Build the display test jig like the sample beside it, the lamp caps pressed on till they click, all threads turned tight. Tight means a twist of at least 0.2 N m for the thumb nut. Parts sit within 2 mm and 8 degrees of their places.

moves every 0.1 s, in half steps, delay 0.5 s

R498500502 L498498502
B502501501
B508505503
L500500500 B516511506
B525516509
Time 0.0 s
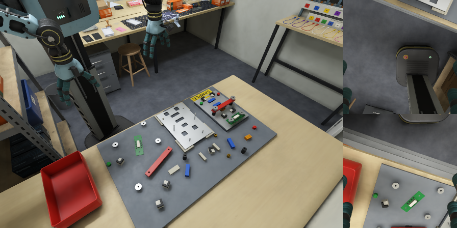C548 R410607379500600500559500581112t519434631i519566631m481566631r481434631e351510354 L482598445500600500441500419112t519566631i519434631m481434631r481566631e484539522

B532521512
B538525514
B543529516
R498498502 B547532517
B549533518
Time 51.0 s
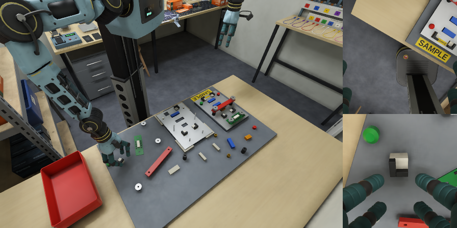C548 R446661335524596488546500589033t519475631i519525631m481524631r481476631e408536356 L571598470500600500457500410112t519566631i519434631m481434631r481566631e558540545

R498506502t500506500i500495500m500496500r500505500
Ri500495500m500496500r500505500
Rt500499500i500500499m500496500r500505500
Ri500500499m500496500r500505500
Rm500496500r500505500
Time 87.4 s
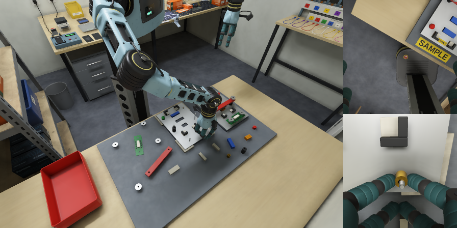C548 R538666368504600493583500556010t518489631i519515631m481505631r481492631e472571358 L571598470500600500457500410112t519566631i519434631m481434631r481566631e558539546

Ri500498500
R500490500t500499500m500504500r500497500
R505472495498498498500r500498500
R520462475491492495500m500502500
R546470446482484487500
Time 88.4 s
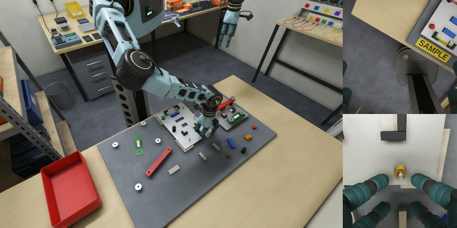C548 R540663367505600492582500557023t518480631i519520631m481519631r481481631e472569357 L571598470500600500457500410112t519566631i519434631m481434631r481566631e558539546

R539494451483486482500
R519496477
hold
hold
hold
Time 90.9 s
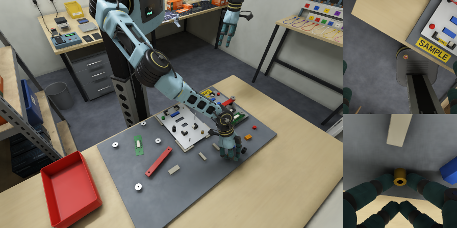C548 R565668341535589471565500576010t518487631i519514631m481506632r481492632e483576369 L571598470500600500457500410112t519566631i519434631m481434631r481566631e558539546

R488464504
R464432516
R432414531e420434419
R390426550e396436419
R360452565
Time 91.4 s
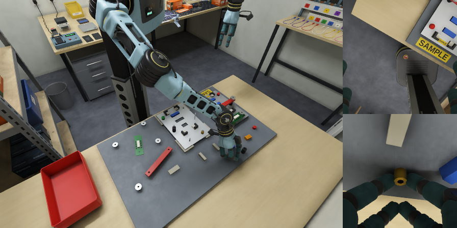C548 R565668341535589471565500576009t518488631i519513632m481505631r481492631e483576369 L571598470500600500457500410112t519566631i519434631m481434631r481566631e558539546

R343478571
R344492573
R364502564
R393510551
R432516533
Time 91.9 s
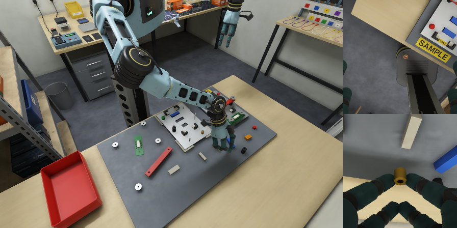C548 R553656346535589470565500576009t518488631i519513632m481505631r481492631e471566356 L571598470500600500457500410112t519566631i519434631m481434631r481566631e558539546

R466516517
R487512508
hold
hold
hold
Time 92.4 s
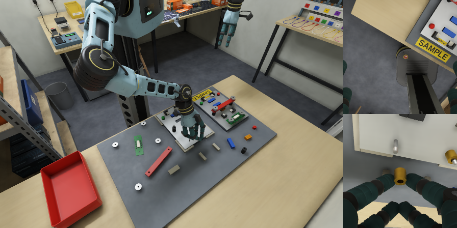C548 R525655358535589470565500576009t518488631i519513632m481505631r481492631e449562349 L571598470500600500457500410112t519566631i519434631m481434631r481566631e558539546

hold
R500498498502500500500
R501500496
R501502496
R500504498
R498506500
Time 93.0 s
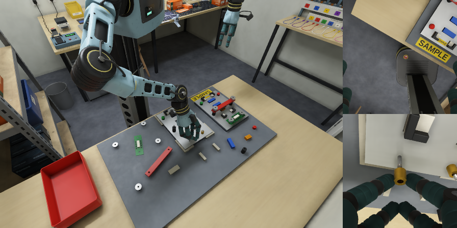C548 R522657359535589471565500576009t518488631i519513632m481505631r481492631e447563349 L571598470500600500457500410112t519566631i519434631m481434631r481566631e558539546

R498508502
R498508502
R498510502
R498516502
R498522502
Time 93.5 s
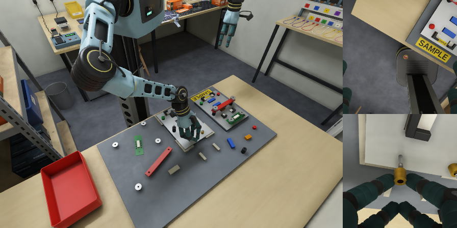C548 R522658358535589471565499576009t518488631i519513632m481505631r481492631e447563349 L571598470500600500457500410112t519566631i519434631m481434631r481566631e558539546

R498524502
R498522500
R498516500
R498512500
hold
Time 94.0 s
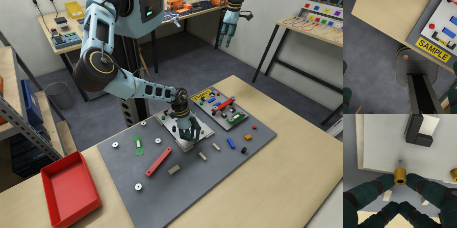C548 R522660358535589471565499576009t518488631i519513632m481505631r481492631e448564349 L571598470500600500457500410112t519566631i519434631m481434631r481566631e558539546

R498502502
hold
hold
Rt500502499i500497499m500498499r500502499
R498498500t501500500i500501500m500501500r500501500
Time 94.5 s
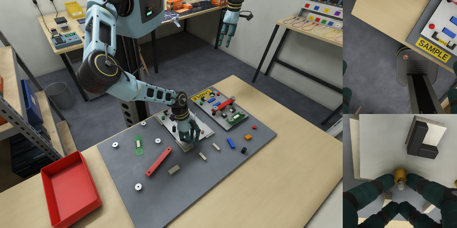C548 R522664358535589471565499576009t518488631i519513632m481505631r481492631e449566350 L571598470500600500457500410112t519566631i519434631m481434631r481566631e558539546

Rt500498500i500502500m500502500r500498500
Rt500496500i500504500m500504500r500495500
Rt500492500i500507500m500511500r500491500
Rt500495500r500491500
R498498502t500498500i500502500
Ri500499499
Rm500502500
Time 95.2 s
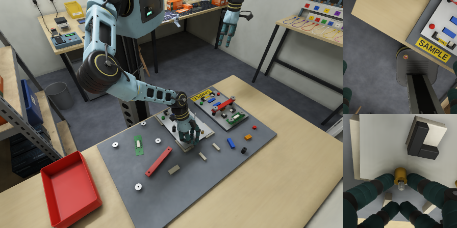C548 R522664358535589471565499576012t519487631i519515632m481507631r481491631e449566350 L571598470500600500457500410112t519566631i519434631m481434631r481566631e558539546

hold
R500498502
hold
hold
hold
R498474502t500495500i500505500m500506500r500494500e497480492
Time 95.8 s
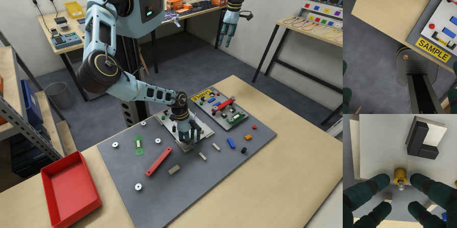C548 R522664358535589471565499576021t519482631i519518631m481518631r481482631e449566350 L571598470500600500457500410112t519566631i519434631m481434631r481566631e558539546

R490452502502496500500t500488500i500512500m500513500r500488500
R464450502505484503500
R429466501508468511500
R387484504511450519500r500496500
R357496504512436524500
R339502507513428528500i500501500
R331504508509424529500
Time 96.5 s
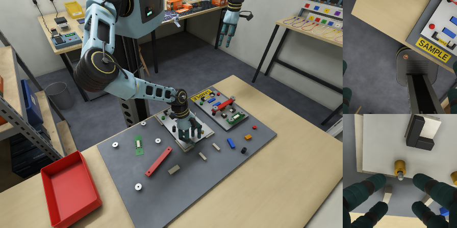C548 R522660358535589472564499577033t519475632i519524631m481525631r481475631e448564349 L571598470500600500457500410112t519566631i519434631m481434631r481566631e558539546

R330504511507422531500
R334506512503424532500
R358510512502436526500
R390516511499450520500
R432518507500470514500
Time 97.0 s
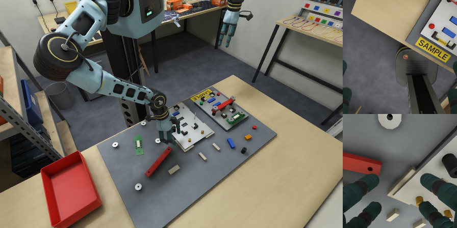C548 R496657359528596491529500596044t519470631i519530631m481531631r481470631e429554348 L571598470500600500457500410112t519566631i519434631m481434631r481566631e558539546

R466516503499484508500
R486510502
hold
hold
hold
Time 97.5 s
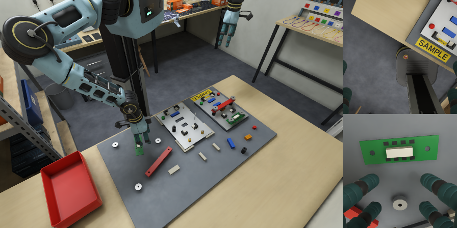C548 R468659360512599502485500599044t519470631i519530631m481531631r481470631e412546354 L571598470500600500457500410112t519566631i519434631m481434631r481566631e558539545

R500510500
R500524500500502500500
R500536500
R500540500t500506500i500495500m500495500r500505500
R498536500
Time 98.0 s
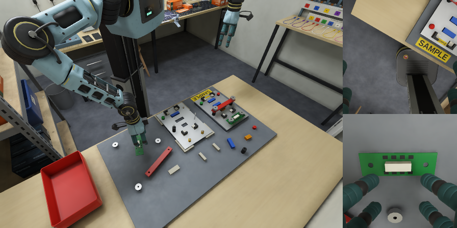C548 R464661360509600502478500598044t519470631i519530631m481531631r481470631e412546354 L571598470500600500457500410112t519566631i519434631m481434631r481566631e558539545

R498526502m500495500r500505500
R498514502t500506500i500495500m500494500r500505500
R498506502498500500500t500501500i500495500m500494500r500505500
Ri500499500m500494500r500505500
Rm500494500r500505500
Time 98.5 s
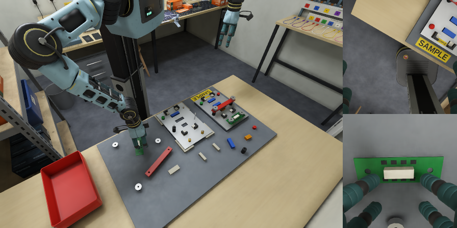C548 R464667360509600502479499598041t519472632i519529631m481529631r481471631e415549352 L571598470500600500457500410112t519566631i519434631m481434631r481566631e558539545

Rm500494500r500505500
Rm500494500r500505500
Rm500494500r500505500
Rm500494500r500505500
Rm500494500r500505500
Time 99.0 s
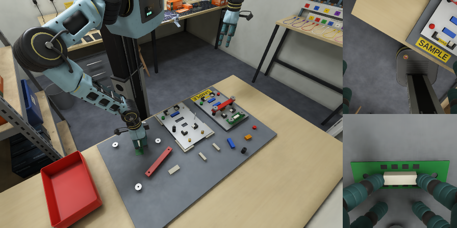C548 R464670360508600501479500598034t518475632i519525631m481521631r481478631e418551351 L571598470500600500457500410112t519566631i519434631m481434631r481566631e558539546

Rm500494500r500505500
Rm500494500r500505500
Rm500494500r500505500
Rm500495500r500505500
Rr500505500
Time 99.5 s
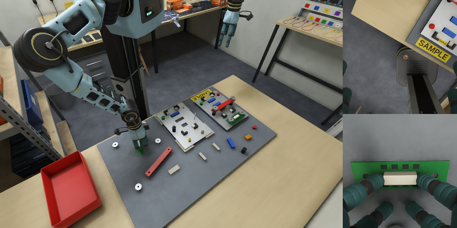C548 R464670360508600501479500598034t518476631i519526631m481513631r481485631e418551351 L571598470500600500457500410112t519566631i519434631m481434631r481566631e558539545

Rt500503499i500497499m500497498r500503498
Rt500508497i500489497m500490494r500510495
R498500502t500513496i500482494m500483490r500516491
Rt500514495i500479493m500481489r500518490
Rt500513496m500482490
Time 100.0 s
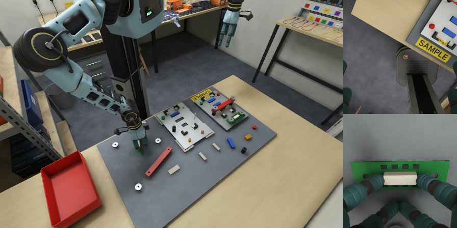C548 R464670360508600501479500598034t518476631i519526631m481506632r481492632e418551351 L571598470500600500457500410112t519566631i519434631m481434631r481566631e558539545

hold
R500490502
R500476502
R516446501500508500500
R543414503500522500500
R583398503500542500500
R622402505500562500500
R653426504500576500500
R669456506500582500500e621534461
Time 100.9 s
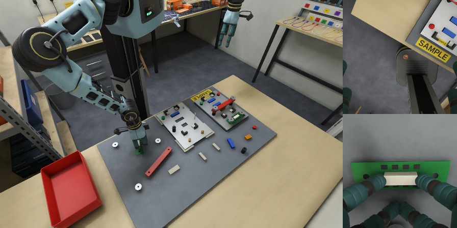C548 R464669360508600502479500598030t518478630i519524630m481504630r481493630e417550351 L571598470500600500457500410112t519566631i519434631m481434631r481566631e558539545

R673480505500586500500e646534465
R673492505500586498500e658530477
R667500506498586498500
R659508509498584498500
R633526511500572498500
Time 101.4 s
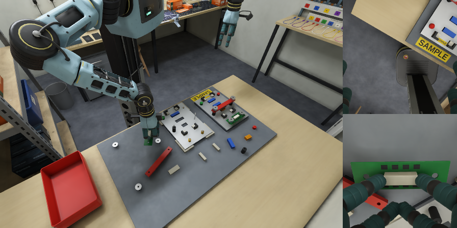C548 R482651361508600499511500599030t518478630i519524630m481504630r481493630e418548351 L570598470500600500457500410112t519566631i519434631m481434631r481566631e558539545

R595552509500552498500
R556558505500530498500
R525544502
hold
hold
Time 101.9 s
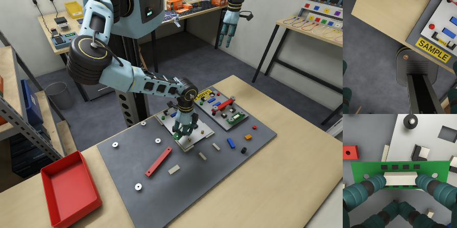C548 R518650362505600494567501575030t518478630i519524630m481504630r481493630e450556347 L571598470500600500457500410112t519566631i519434631m481434631r481566631e558539546

hold
hold
R497496494
R494492487502500500500
R494492487
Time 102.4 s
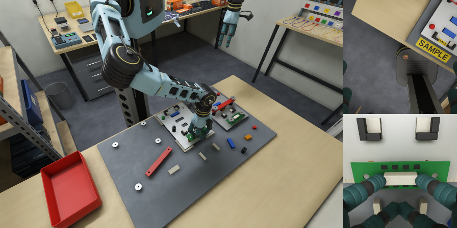C548 R531658363504600493582501557030t518478630i519524630m481504630r481493630e465563352 L571598470500600500457500410112t519566631i519434631m481434631r481566631e558539546

hold
hold
hold
hold
R498504500
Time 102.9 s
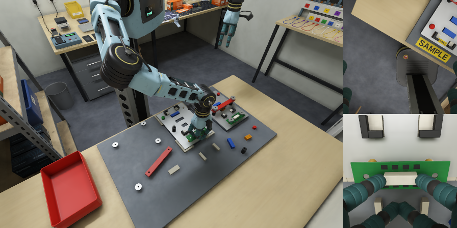C548 R530658362504600493582500557030t518478630i519524630m481504630r481493630e464563352 L571598470500600500457500410112t519566631i519434631m481434631r481566631e558539546

R498508500502502500500
R498512500
R498512500
R498510502500500500500
R496510503
R496510503
R496514501
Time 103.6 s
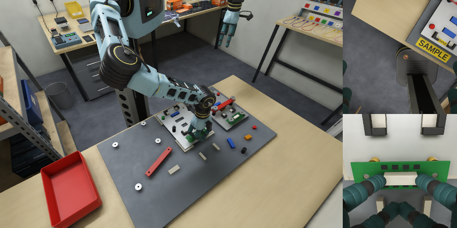C548 R530658361504600494583500556030t518478630i519524630m481504630r481493630e464563352 L571598470500600500457500410112t519566631i519434631m481434631r481566631e558539546

R498516500
R498518500
hold
hold
hold
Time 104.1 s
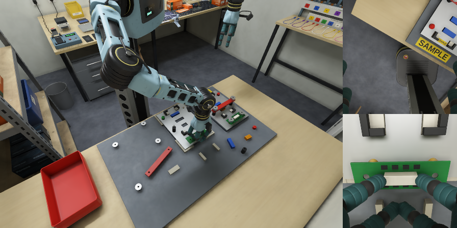C548 R530660361504600495583499556030t518478630i519524630m481504630r481493630e464564352 L571598470500600500457500410112t519566631i519434631m481434631r481566631e558539546

R496506501
R496496501
R496490501
R496484501
hold
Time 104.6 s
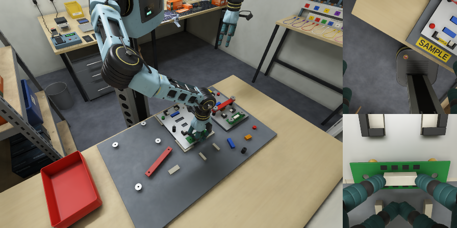C548 R530660361504600495583499556030t518477630i519524630m481504630r481493630e465564353 L571598470500600500457500410112t519566631i519434631m481434631r481566631e558539545

hold
hold
hold
hold
hold
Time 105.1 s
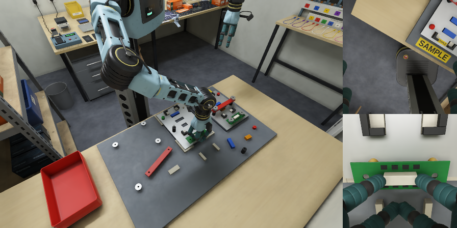C548 R530659361504600495583500556030t518478630i519524630m481504630r481493630e464563352 L571599470500600500457500410112t519566631i519434631m481434631r481566631e558540546

R498500502500498500500
R497502505498496500500
R497504505
R496508503
R498510500
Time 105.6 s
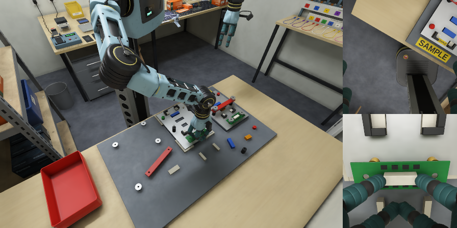C548 R530658361504600495583499556030t518478630i519524630m481504630r481493630e463563352 L571598470500600500457500410112t519566631i519434631m481434631r481566631e558539546

R498510500
R498510502
R498512502
R498514502
R498514500
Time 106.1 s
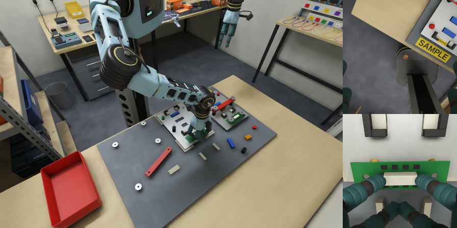C548 R530659361504600494582500557030t518478630i519524630m481504630r481493630e464563352 L571598470500600500457500410112t519566631i519434631m481434631r481566631e558539546

R498516500
R498516500500500498500
hold
hold
hold
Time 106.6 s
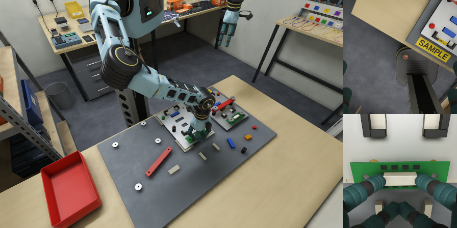C548 R530660361504600494582500558030t518477630i519524630m481504630r481493630e464564352 L570598470500600500457500410112t519566631i519434631m481434631r481566631e558539546

R496504501
R496494501
R498486500e499490496
R498482500e499486496
hold
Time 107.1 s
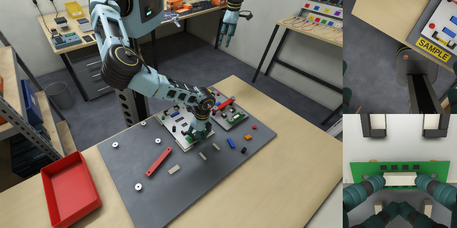C548 R530660361504600495582500558030t518477630i519524630m481504630r481493630e464564352 L571598470500600500457500410112t519566631i519434631m481434631r481566631e558539545

hold
hold
hold
hold
hold
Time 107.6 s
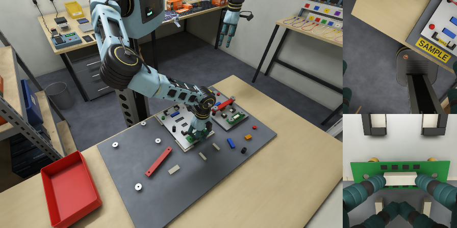C548 R530659361505600494582499558030t518478630i519524630m481504630r481493630e464563352 L571598470500600500457500410112t519566631i519434631m481434631r481566631e558539546

R498502500498504500500
R498508500496506503500
R500512500
R500512500
R498510500
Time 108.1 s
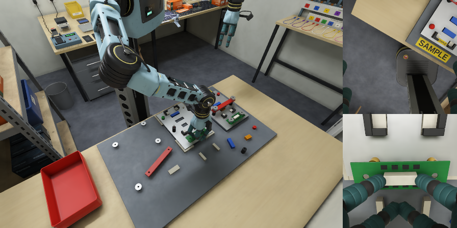C548 R530658361505600494582499558030t518478630i519524630m481504630r481493630e463562352 L571598470500600500457500410112t519566631i519434631m481434631r481566631e558539546

R498510502
R496512503
R496516503
R496518501
R496520501
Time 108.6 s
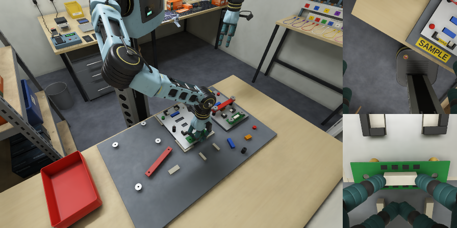C548 R530660361504600493583501555030t518477630i519524630m481504630r481493630e465563352 L571598470500600500457500410112t519566631i519434631m481434631r481566631e558539546

hold
hold
hold
R496508501
R496498501
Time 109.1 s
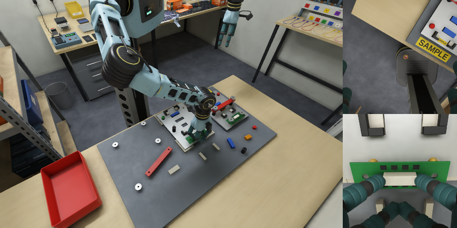C548 R530660361504600493583501555030t518477630i519524630m481504630r481493630e465564353 L570598470500600500457500410112t519566631i519434631m481434631r481566631e558539546

R496492501
R496486503
hold
R496490503
hold
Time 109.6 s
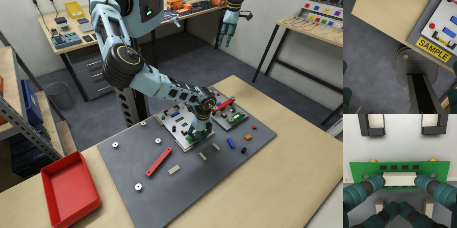C548 R530660361503600494583501555030t518477630i519523630m481504630r481493630e465564353 L571598470500600500457500410112t519566631i519434631m481434631r481566631e558539545

hold
hold
hold
hold
R496500503502498498500
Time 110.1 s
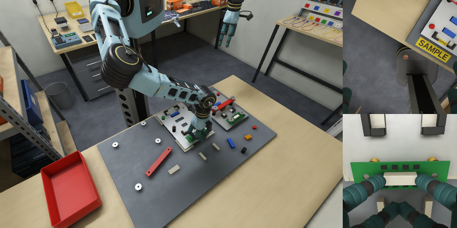C548 R530658361504600493583501555030t518478630i519524630m481504630r481493630e464563352 L571598470500600500457500410112t519566631i519434631m481434631r481566631e558539546

R494500503501496496500
R496504503501496496500
R496508503
R498510502
R498510502
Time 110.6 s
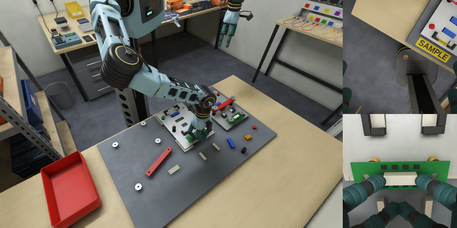C548 R530658361504600493583501555030t518478630i519524630m481504630r481493630e464563352 L571598470500600500457500410112t519566631i519434631m481434631r481566631e558539546

R498510502
R498512502
R498514502
R498516500
hold
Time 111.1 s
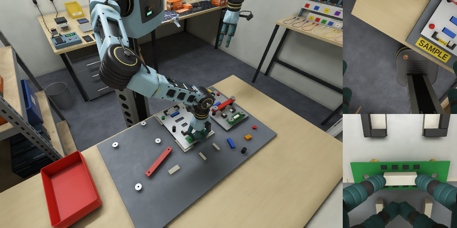C548 R530660361506600494582499557030t518478630i519524630m481504630r481493630e463563352 L571598470500600500457500410112t519566631i519434631m481434631r481566631e558539546

hold
hold
R498504500
R496494501
R498488500
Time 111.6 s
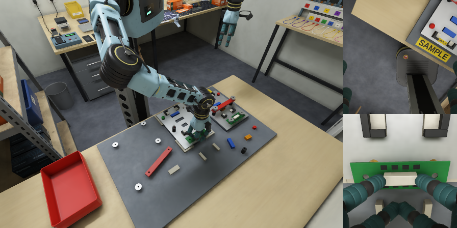C548 R530660361505600494582499557030t518478630i519524630m481504630r481493630e464564352 L570598470500600500457500410112t519566631i519434631m481434631r481566631e558539545

R498484500
R496484503
hold
hold
hold
